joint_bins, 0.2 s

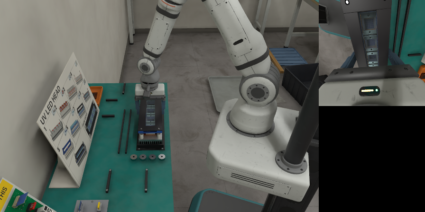R joints 1 29 132 -1 20 69, 445 -5 885, 0 -1 -100, 93 37 0, 90. Torso joints 541. Base. Camera 86 811 1600, 29 -74 -61, -93 -36 -1

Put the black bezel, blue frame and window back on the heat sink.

128 133 128 128 123 128 185 128 128 128 128
